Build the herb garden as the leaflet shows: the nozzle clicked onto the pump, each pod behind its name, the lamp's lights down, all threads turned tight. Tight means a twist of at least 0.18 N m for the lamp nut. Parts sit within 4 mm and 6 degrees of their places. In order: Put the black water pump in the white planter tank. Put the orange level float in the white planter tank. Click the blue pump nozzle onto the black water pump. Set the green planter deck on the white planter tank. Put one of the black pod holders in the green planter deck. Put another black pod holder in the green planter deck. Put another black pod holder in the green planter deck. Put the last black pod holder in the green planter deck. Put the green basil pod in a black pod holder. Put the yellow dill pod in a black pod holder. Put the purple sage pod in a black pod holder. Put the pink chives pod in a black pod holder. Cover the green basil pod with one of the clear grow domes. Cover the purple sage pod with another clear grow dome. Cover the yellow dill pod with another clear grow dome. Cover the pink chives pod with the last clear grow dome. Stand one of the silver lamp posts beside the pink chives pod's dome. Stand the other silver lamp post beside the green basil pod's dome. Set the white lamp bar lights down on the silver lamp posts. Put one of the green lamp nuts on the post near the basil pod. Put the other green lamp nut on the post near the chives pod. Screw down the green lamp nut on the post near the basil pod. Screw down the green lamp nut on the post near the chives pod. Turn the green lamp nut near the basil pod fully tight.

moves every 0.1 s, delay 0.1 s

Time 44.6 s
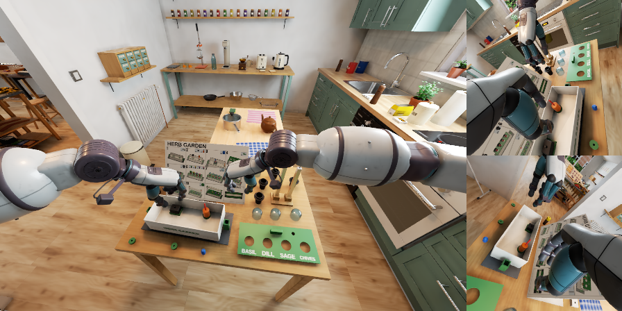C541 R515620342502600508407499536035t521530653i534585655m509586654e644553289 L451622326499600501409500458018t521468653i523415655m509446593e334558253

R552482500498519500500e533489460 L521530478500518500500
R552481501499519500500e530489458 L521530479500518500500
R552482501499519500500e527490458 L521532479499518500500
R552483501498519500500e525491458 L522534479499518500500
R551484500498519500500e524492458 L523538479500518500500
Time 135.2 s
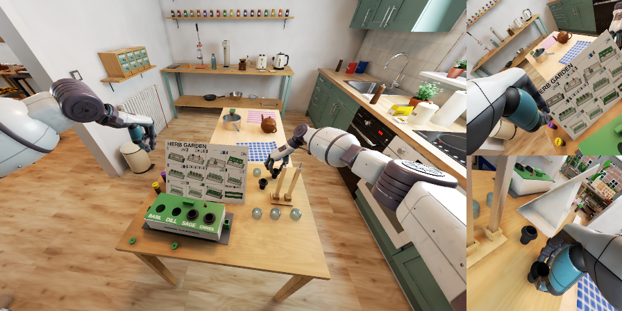C541 R564662406500600500400500490032t521530653i534581655m509584655e614578309 L421592371499600501468500405000t520451652i526435655m509446586e337561262

R496466493m500493498e519480494
R492459484e527479489
R486461474e531481484
R479464468e529483483 Lt501498499
R472470465e524486484
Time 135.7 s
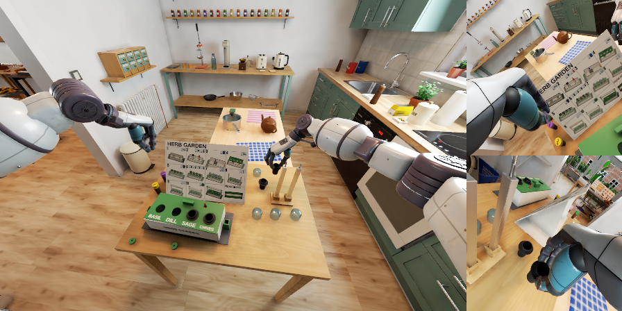C541 R559644398501600501400501491032t521530653i534581655m509584655e627567303 L421592371499600501468500405000t520451653i526435655m509446586e337561262

R467475465e518489487
R463481465e513492491
R460483467e509493495
R458486468e504494499
R457488469e500494501
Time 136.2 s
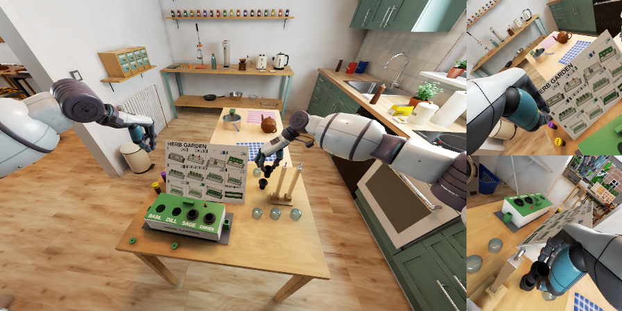C541 R543633382501600501400501491032t521530653i534581655m509584655e633563299 L421593371499600500468500405000t520451652i526435655m509446586e337561262

R456489470e496494504
R455490472e493495507
R453493473e489497510
R452494474e486497512
R452494475e483497513
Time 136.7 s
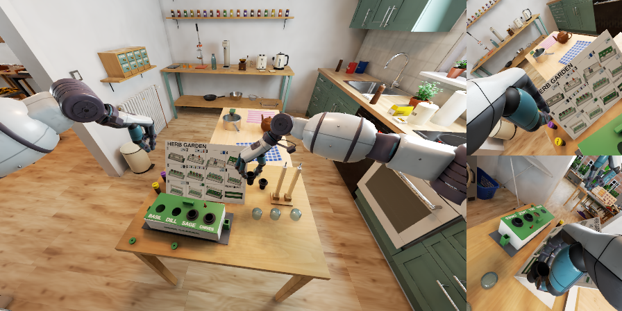C541 R516628364501600500400501491032t521530653i534581655m509584655e629559303 L421592371499600501468500405000t520451652i526435655m509446586e337561262

R451495476e480497515
R451496477e478497517
R451497478e475498518
R450498479e472498519
R449498480t502512498m500492497e469497519
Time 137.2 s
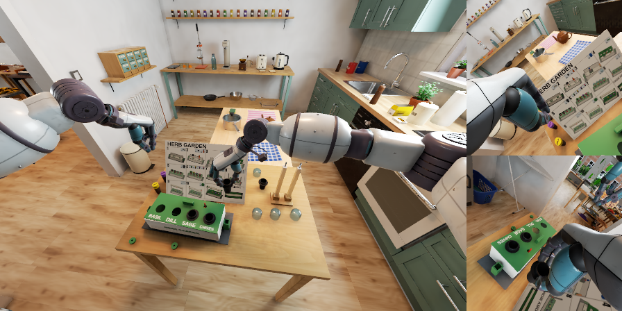C541 R490625352501600500400501490032t521530653i534581655m509584655e616557313 L421592371499600500468500405000t520451652i526435655m509446586e337561262

R449501480e466499519
R449501481e464499518
R449502482e461500517
R449504483e459501516
R449507484e457503515
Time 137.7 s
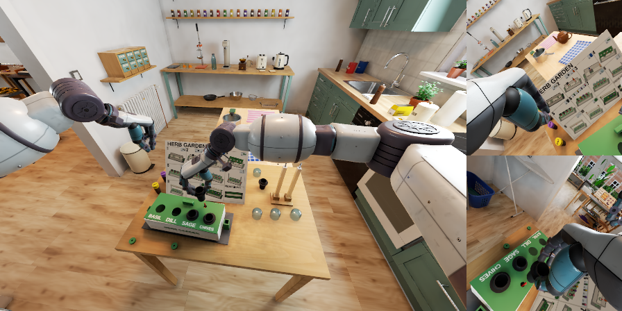C541 R466626343501600500400501490032t521530653i534580655m509584655e600557321 L421592371499600501468500405000t520451652i526435655m509446586e337561262

R450510486e457506513
R458514489e463509509
R469518492e471510505
R484519496
R496518499
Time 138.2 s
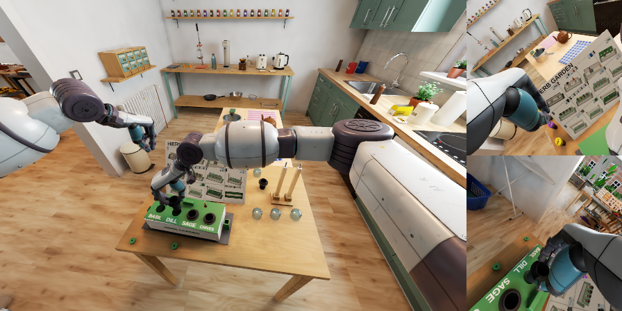C541 R441633336501600500400501490032t521530653i534580655m509584655e578561327 L421593371499600501468500405000t520451652i526435655m509446586e337561262

R501512500
hold
hold
hold
R500502501501500502500
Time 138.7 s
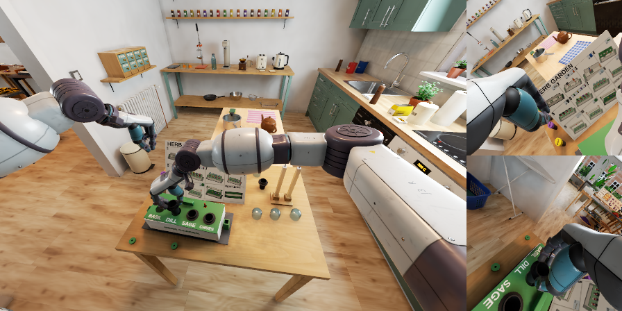C541 R441637336500600500400500490032t521530653i534580655m509584655e577563327 L421593371499600501468500405000t520451652i526435655m509446586e337561262

R500505503501500503500
R501511502501500502500
R500517501501500502500
R500521500
R500523500
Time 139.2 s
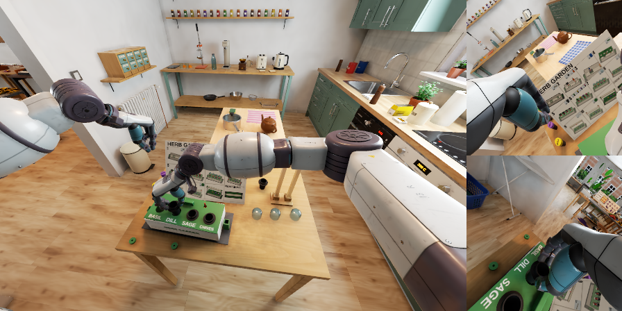C541 R441642336496600501401497490032t521530653i534580655m509584655e579567326 L421593371499600501468500405000t520451652i526435655m509446586e337561262

R500521501e497509499
R500518500
R500510500
Li500502500
Rt501513497m500494498
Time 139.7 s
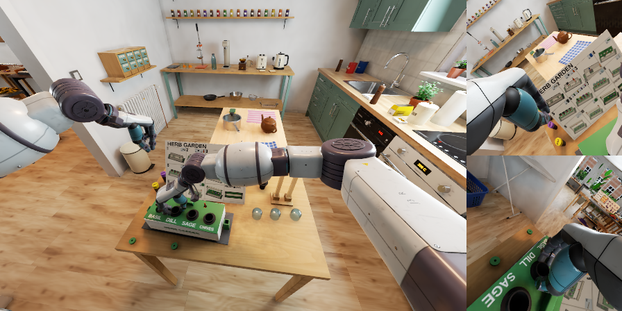C541 R441651337496600502401496490032t521530653i534580655m509584655e578572325 L421592371499600501468500405000t520451652i526435655m509446586e337561262

hold
Lt501498499i500501499
Lt501505501i499491502m500501505
Lt500522504i500472504m499500525
Lt500547503i503453502m498469557
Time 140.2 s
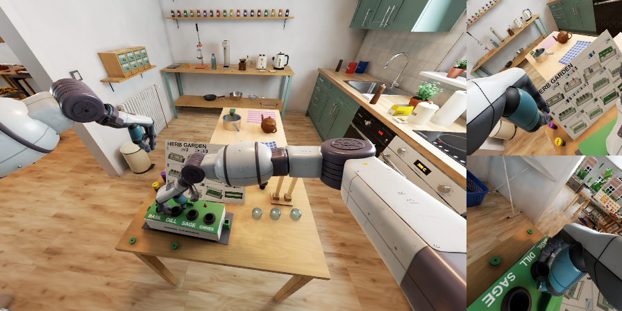C541 R441651336496600502401497490032t521530653i534581655m509584655e578572325 L421592371499600501468500405000t520454653i525429657m509447590e337561262

Lt501550499i506449496m500441558
Lt501538495i507466495m502430536
Lt501520496i505482496
Lt500510498m501479501
Lm500492499
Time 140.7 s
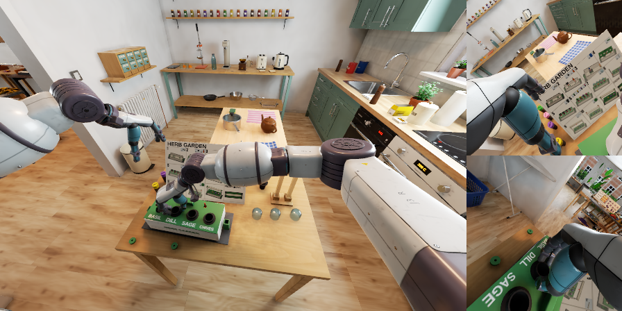C541 R441651336496600502401497490032t521530653i534581655m509584655e578572325 L421592371499600501468500405119t521513652i533371654m509375655e337561262

Lt500501500m500497500
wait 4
R500500500500500500500
hold
hold
hold
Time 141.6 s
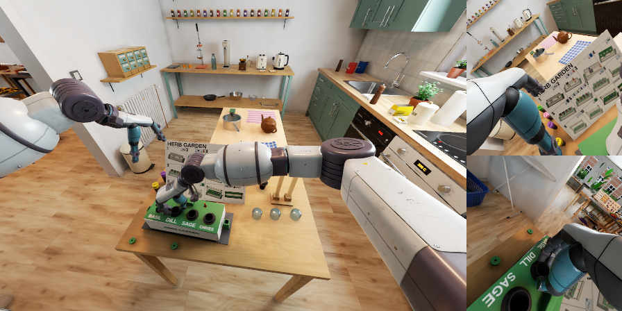C541 R441651336497600502401497490032t521530653i534581655m509584655e578572325 L421592371499600501468500405119t521514652i533372654m509370655e337561262

Rt501511498i499494498 Lt500494502i500501501m500501500
R500501500t501504499i499497499m500498499 Lt500491502i500505501m500504500
R500502500t500499500i500501500m500501500 Lt500488501i500508500m500508500
Lt500489500i500509500m500510500
Rt500499500i500501500m500501500 Lt500490500i501509500m500510500
Rt500498500m500502500 Lt500491500i501509500m500510500
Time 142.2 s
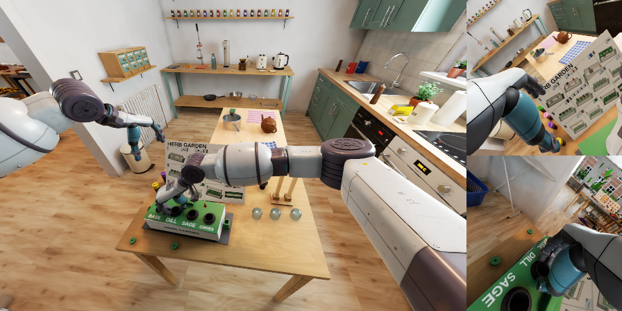C541 R441651336497600502401497490034t521529653i535582655m509585655e578572325 L421592371499600501468500405101t521501654i533381655m509378655e337561262

Rt500497500i500502500m500503500 Lt500490500i500510500m500510500
Rt500493500i500507500m500506500 Lt500489500i500511500m500511500
Rt501492501i499509500 Lt500491500i500511500m500511500
Rt501493501i499506500m500502500 Lt500498500i500504500m500505500
Rt501494501 Lt500498500i500504500m500505500
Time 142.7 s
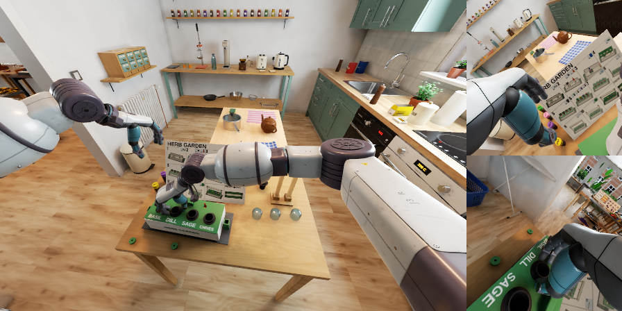C541 R441651336497600502401497490046t521524653i534590655m509591655e578572325 L421592371499600501468500405067t521485654i534399655m509397655e337561262

Lt500503500i500500499m500501500
Lt500493499i500505499m500504499
Ri500499500 Lt500501500i500501500m500501500
Lt500498500m500502500
hold
Lt500499500
Rt500498500
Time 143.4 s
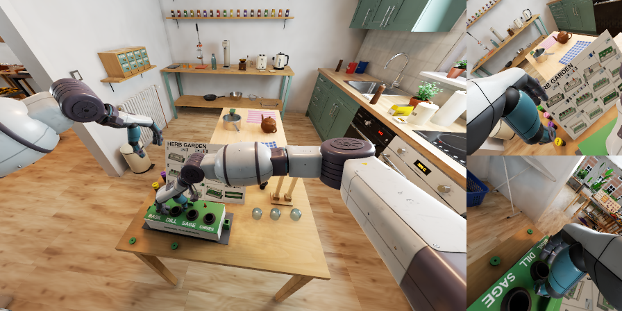C541 R441651336497600502401497490048t521522653i534590655m509591655e578572325 L421592371499600501468500405061t521483653i534401655m509401654e337561262

R501501501
R501494500
R501484500
R506478500t500502500
R514479499t500504500
R527480499500502500500t500504500e528484496
R540479499500504500500e541481492
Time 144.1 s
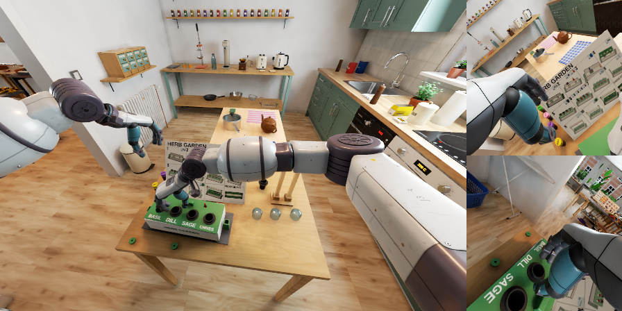C541 R445642336496600502400497491047t521523653i534590655m509591655e585566324 L421592371499600501468500405061t521483653i534401655m509401654e337561262

R549478499500507500500e549481488 L507500497
R552480498499509500500e552484484 L516502493
R553480500499511500500e551484480 L529506489
R552480500499513499500e550484477 L540512486500501501500
R552482500499513499500e549485474 L548518485
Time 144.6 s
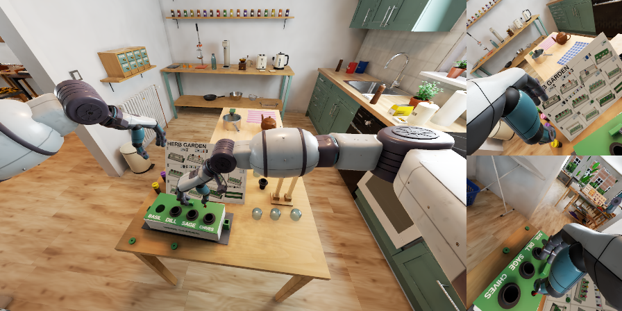C541 R471631336496600503400496507045t521525653i534590655m509591655e612557315 L429594367499600501468500405061t521483653i534401655m509401654e340566267

R553484500499514499500e548487471 L551520486500501500500
R553483502499515499500e547487468 L552519487500502500500
R553483501499515500500e545488466 L552520488
R553483501499515500500e543489463 L553520490
R553484501499516499500e541490461 L553520491499501500500
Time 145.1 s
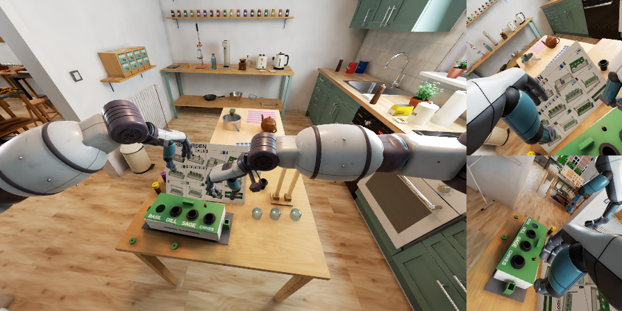C541 R499621336497600502406497533045t521525653i534590655m509591655e638551297 L456605360499600501466500406061t521483653i534401655m509401654e353585283

R553483502500517499500e538489459 L553518494500502500500
R553486501500517499500e535491458 L552521496500502500500
R553486502499517499500e533492457 L553521498500502500500
R553484502499517499500e531491456 L554519500
R553485502499517499500e528492456 L553520503500502500500
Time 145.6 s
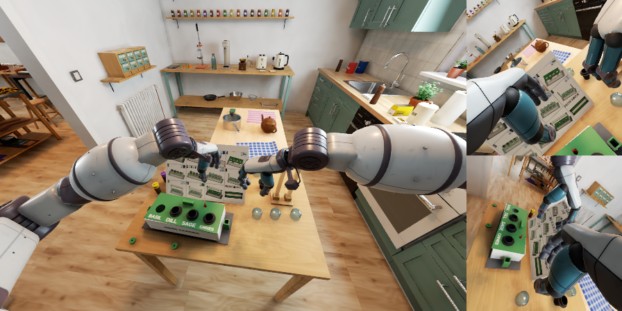C541 R528613337499600502421498561045t521525653i534590655m509591655e657546274 L485615358499600500463500407061t521483653i534401655m509401654e375601299

R554485503499517500500e525493455 L553520506
R553485503499517500500e522493455 L552518510501502500500
R553486503500517499500e519494456 L552519512
R554486503500517499500e516494457 L550519516500501500500
R554487503499516499500 L549520520500501500500
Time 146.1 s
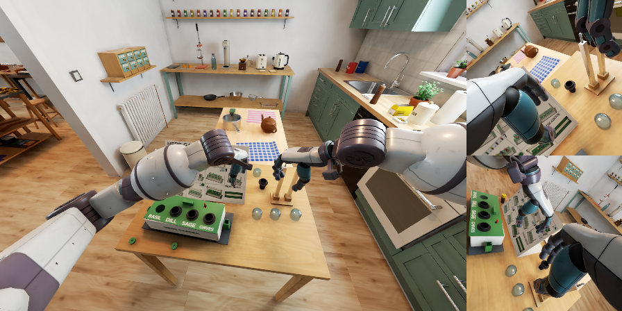C541 R557605339499600502444498583045t521525653i534590655m509591655e668543249 L513626363499600500461500408061t521483653i534401655m509401654e401611311

R554486504499516499500 L547519525501502499500
R553486505500515500500 L545520529
R553487504500515500500 L539522534
R554488504499514500500 L535524537501501500500e534500511
R554489505499513499500 L527530536e526501507
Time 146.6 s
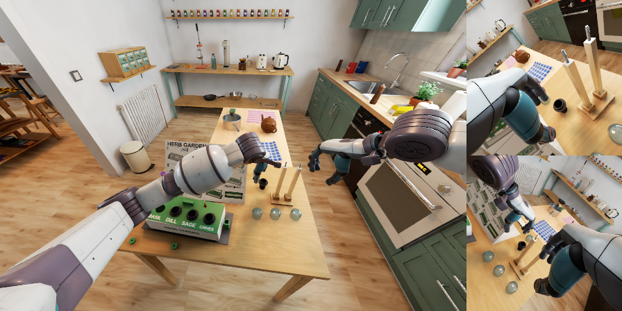C541 R585598340499600500470499595045t521525653i534590655m509591655e673542229 L537637377498600500459499409061t521483653i534401655m509401654e423613318

R554489505500513499500 L518535532501501499500e519505501
R552491505500512499500 L508535520e509509495
R549491505500510500500 L502527509e502509494
R539495504500507500500 L498517502
R527501502500504499500
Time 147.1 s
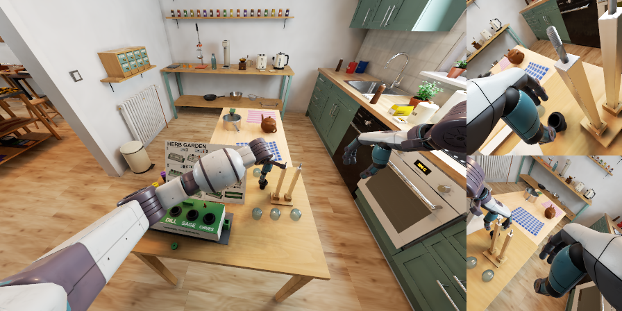C541 R613593343499600500490500600045t521525653i534590655m509591655e674542217 L544652388498600500457499410061t521483653i534401655m509401654e430616317

R514502502500502499500
hold
hold
R500500500
hold
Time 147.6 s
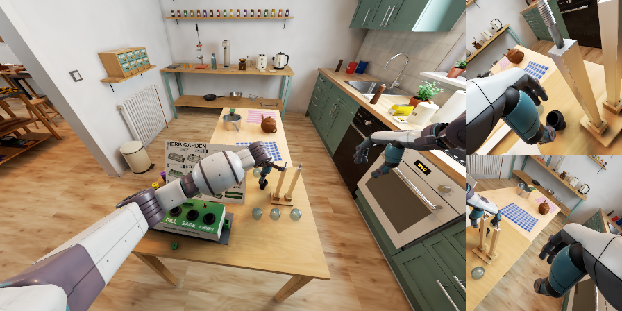C541 R618593344500600500493500600045t521525653i534590655m509591655e674542215 L544653388499600501457500410061t521483653i534401655m509401654e429616317

L500505500
L500511500
L500516499
L500517499
L500517499
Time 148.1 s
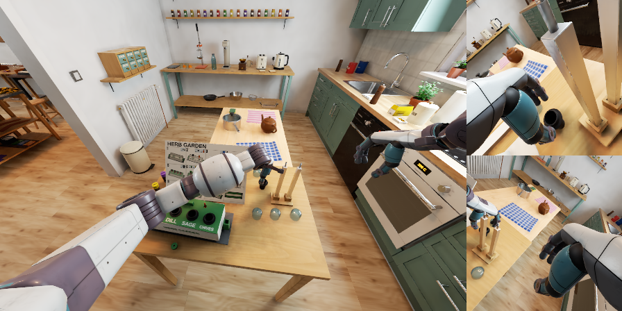C541 R619593344500600500493500600045t521525653i534590655m509591655e674542215 L544657388499600501457500410061t521483653i534401655m509401654e429619315

L500514500
L500508500
L500503500
hold
hold
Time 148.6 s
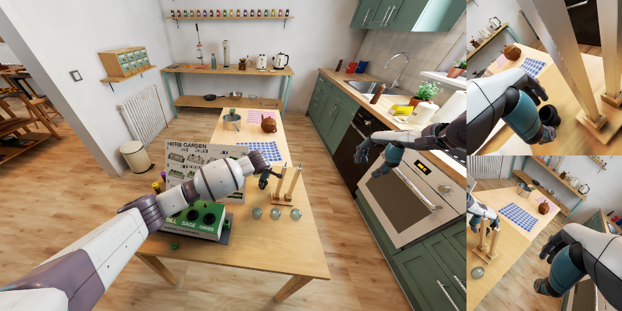C541 R619593344500600500493500600045t521525653i534590655m509591655e674542215 L544662388499600501457500410061t521483653i534401655m509401654e429620314

Lt500498500i500503500m500503500
Lt500495500i500505500m500505500
Li500505500m500505500
Lt500496500i500505500m500505500
Lt500496500i500505500m500505500
Lt500496500i500505500m500505500
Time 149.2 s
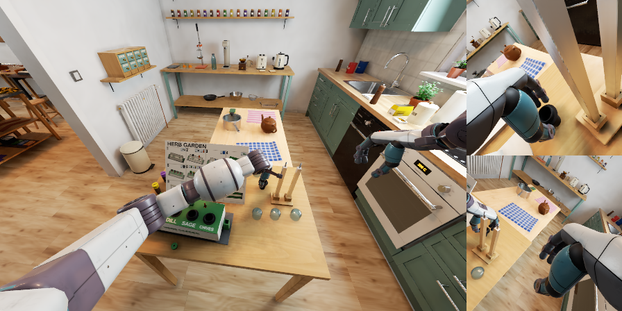C541 R619593344500600500493500600045t521525653i534590655m509591655e674542215 L544662388499600501457500410048t521477653i534409655m509409654e429620314

Lt500496500i500505500m500505500
Lt500495500i500505500m500505500
Lt500495500i500505500m500505500
Lt500501500i499500500m500505500
Lt500496499i500502499m500501499
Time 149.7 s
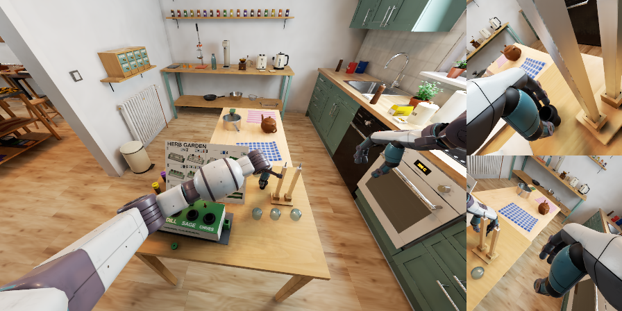C541 R619593344500600500493500600045t521525653i534590655m509591655e674542215 L544662388499600501457500410038t521473654i534414655m509416655e429620314

Lt500493498i500503499m500501499
L500497500t500493499
L500489500t500494499m500503499
L499479497
L497471489m500504499e493490505
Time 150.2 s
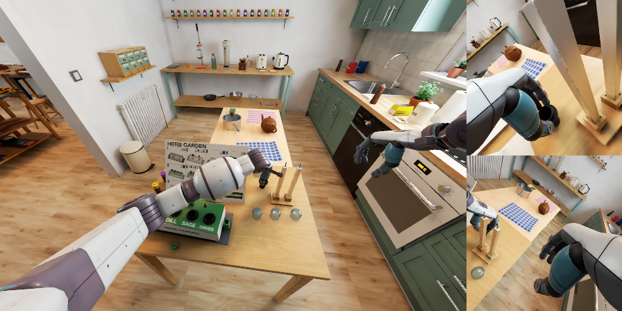C541 R619593344500600500493500600045t521525653i534590655m509591655e674542215 L544658387499600501457500410035t521470653i534416654m509415654e429619314

L492466480i500502500e487490504
L484464473t500494499m500505499e480493501
L477467468t500493499i499503500e474495497
L469469468t501491498i499504499m500506498
L463471470
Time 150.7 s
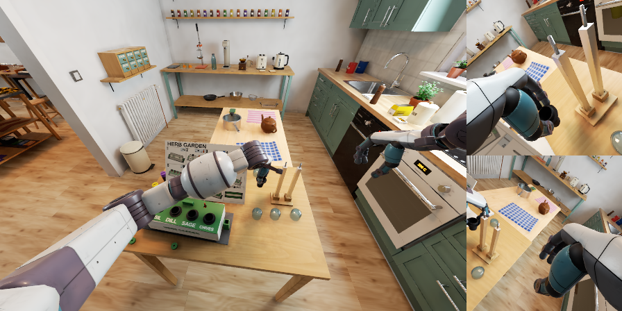C541 R619593344500600500493500600045t521525653i534590655m509591655e674542215 L536642375499600502457501410034t521470653i534417654m509415655e421616315

L459477471t501489498i500504499m500508497
L456480474
L453483476e455489485
L451486478e452487482
L450488479e451485478
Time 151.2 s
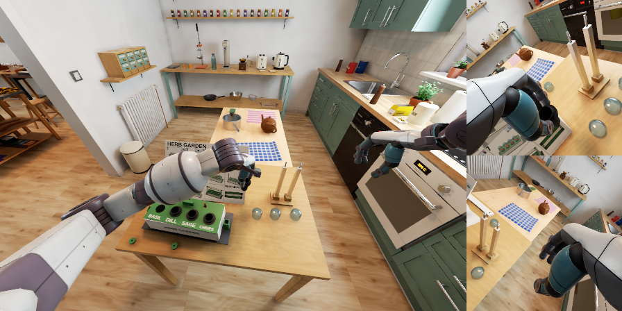C541 R619593344500600500493500600045t521525653i534590655m509591655e674542215 L511629360500600502457501410033t522470653i534418654m509415655e394611306

L449490481
L448492482
L447494484
L446496485
L446497486
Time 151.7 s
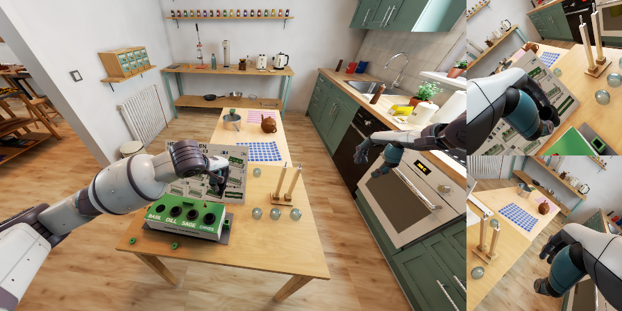C541 R619594344500600500493500600045t521525653i534590655m509591655e674542215 L486626352499600501457501410033t522470653i534418654m509415655e372604293

L446499488499500500500e449462459
L446500489
L446501490
L446503490
L446505491
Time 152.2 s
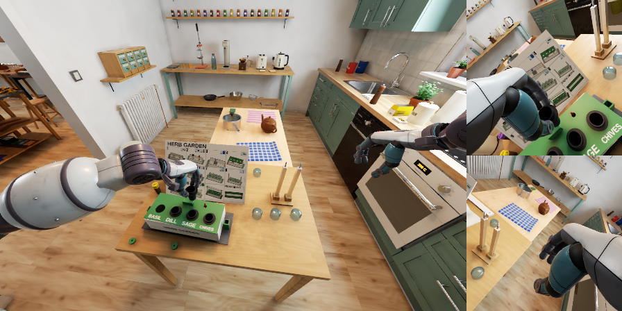C541 R619593344500600500493500600045t521525653i534590655m509591655e674542215 L454625345499600501457500410033t522470653i534418654m509415655e342577265

L446506492
L447508493
L450511494
L456515496
L467517498
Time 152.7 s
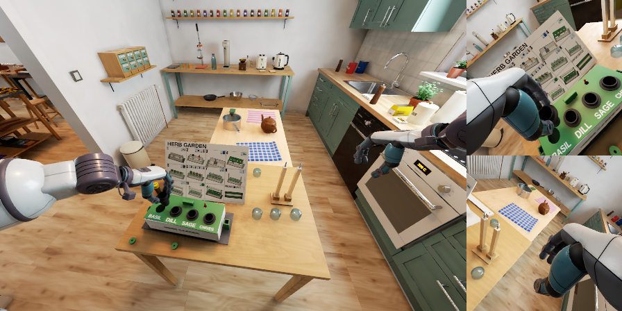C541 R619593344500600500493500600045t521525653i534590655m509591655e674542216 L427631342499600501457500410033t522470653i534418654m509415655e332544246

L482518499
L494515500
L499508500500499500500
hold
hold
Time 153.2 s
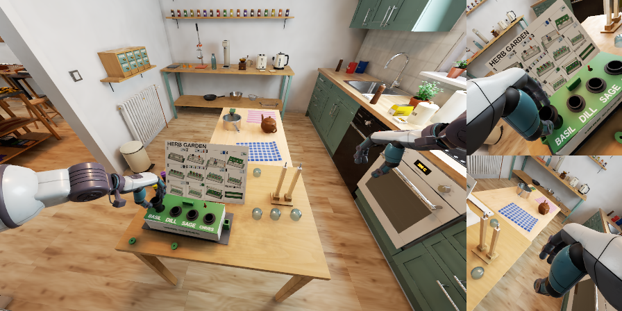C541 R619593344500600500493500600045t521525653i534590655m509591655e674542215 L423636341499600501457500410033t522470653i534418654m509415655e331542245

L500500500
L500502501
L499506502499500499500
L499511503
L500516502
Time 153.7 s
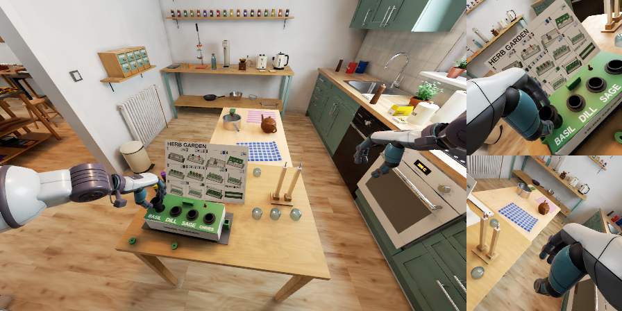C541 R619593344500600500493500600045t521525653i534590655m509591655e674542215 L422639342500600500458500409033t522470653i534418654m509415655e331544246

L501519500
L500520500
L500519500
L501518500
L500513500
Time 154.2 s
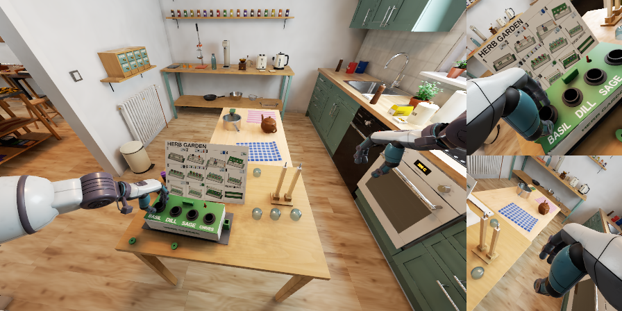C541 R619593344500600500493500600045t521525653i534590655m509591655e674542215 L422648342500600500457500409033t522470653i534418654m509415655e332549247

L500507500
hold
L500502500500500500500
hold
L500500501
hold
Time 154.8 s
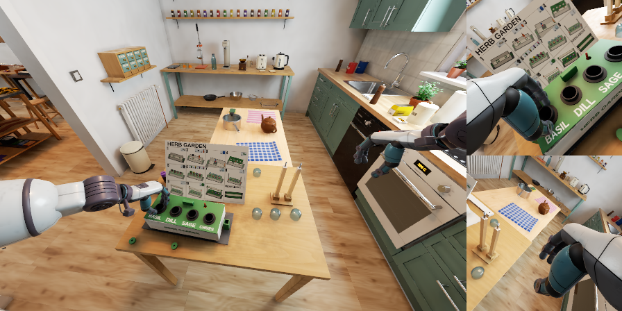C541 R619593344500600500493500600045t521525653i534590655m509591655e674542215 L423650342500600500457500409033t522470653i534418654m509415655e332551247

hold
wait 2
L500501499t500494499i500502500m500504499
L500502499t499500500i500501500m500501500
Lt500501500i500499500m500499500
Lt500501500
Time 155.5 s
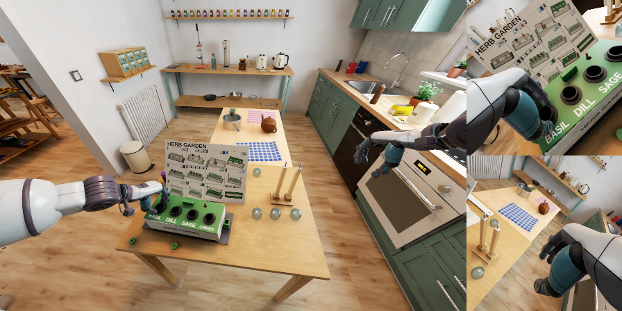C541 R619593344500600500493500600045t521525653i534590655m509591655e674542215 L423650342500600500457500409034t521470653i534418654m509415655e332551247

Lt500501500i500498500m500498500
Li500498500m500498500
Lt500505500i500495500m500494500
Li500494500m500494500
Lt501506500i500497500m500494500
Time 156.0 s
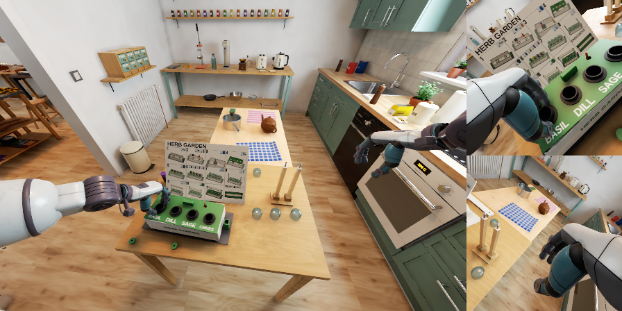C541 R619593344500600500493500600045t521525653i534590655m509591655e674542215 L423650342500600500457500409042t521474653i534412654m509411654e332552247

hold
Li500501500
L499501500m500499501
L499496500t500500501i500498501m500499501
L500487500t500494500i499500500m500501500
L499482502t500489499i499503500m500504499
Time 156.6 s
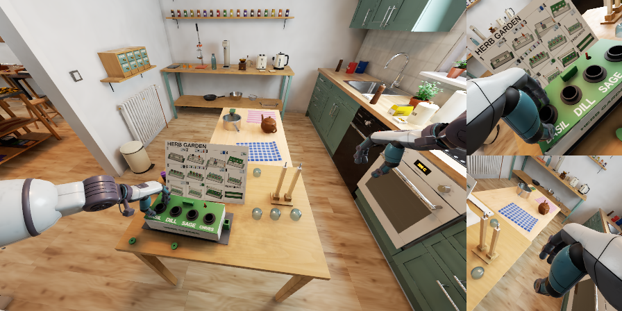C541 R619593344500600500493500600045t521525653i534590655m509591655e674542215 L422649342500600500458500409048t522477653i534411655m509407655e332550247

L495484506t499499500i500498500m500502500
L487488514
L478491525
L472493535t500502500i500499500
L471495541
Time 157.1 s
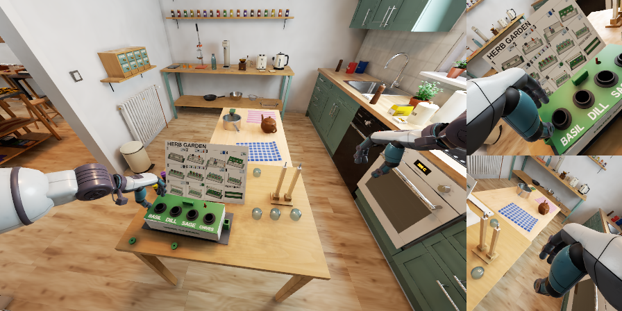C541 R619593344500600500493500600045t521525653i534590655m509591655e674542216 L417642348500600500457500410044t521474653i534409654m509410655e331547247

L471494544
L473494546
L475494547
L478495548
L481495549
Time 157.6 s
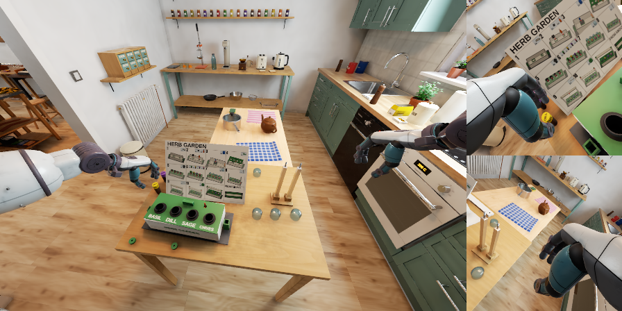C541 R619593344500600500493500600045t521525653i534590655m509591655e674542215 L401639373501600499457500410045t521475653i534409654m509409655e335563255

L485496551501500501500
L489497552e520533535
L493497553
L499497554
L505500553501500502500
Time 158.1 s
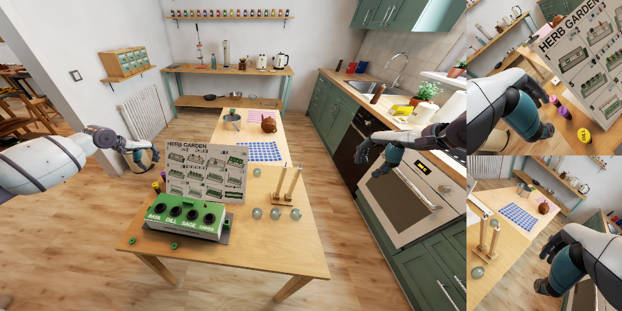C541 R619593344500600500493500600045t521525653i534590655m509591655e674542215 L395637398501600499457500410045t521475653i534409654m509409655e344577269

L511503552
L517506550
L521513544
R500500500 L523522534
L518527521
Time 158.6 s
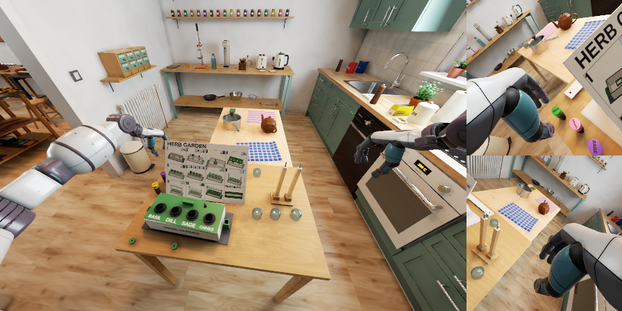C541 R619593344500600500493500600045t521525653i534590655m509591655e674542215 L402641426500600499457499410045t521475653i534409654m509409655e366591295

L509524510e511507507
L502517502
hold
L499503499
hold
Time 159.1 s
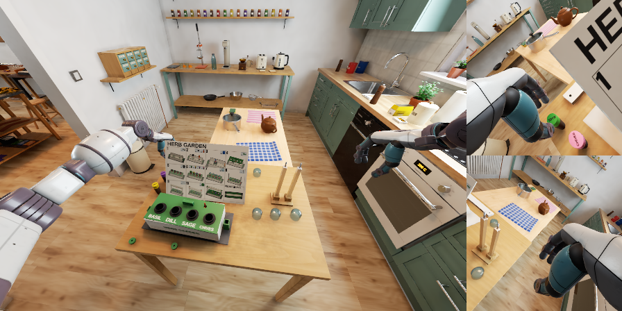C541 R619593344500600500493500600045t521525653i534590655m509591655e674542216 L406650430499600500457499410045t521475653i534409654m509409655e369593298

hold
L500506500
L500512500
L500517499
L500517500
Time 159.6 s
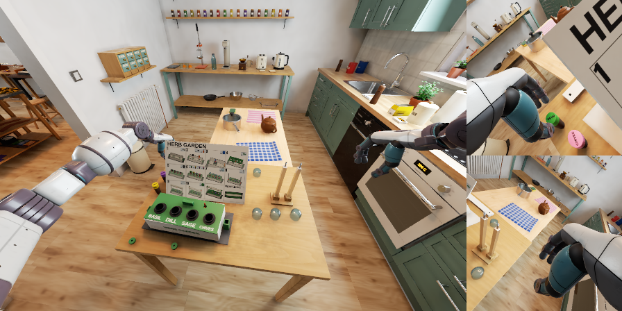C541 R619593344500600500493500600045t521525653i534590655m509591655e674542215 L406653430499600500457499410045t521475653i534409654m509409655e370595297

L500516500
L500513500
hold
hold
L500500500
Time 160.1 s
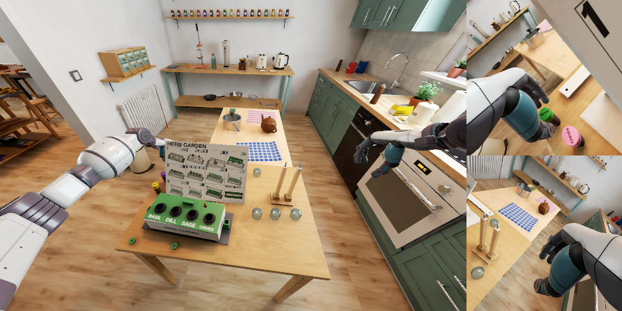C541 R619593344500600500493500600045t521525653i534590655m509591655e674542215 L406659430499600500457499410045t521475653i534409654m509409655e371597297

hold
hold
hold
Lt500497500i500503500m500504500
Lt500495500i500505500m500505500
Lm500505500
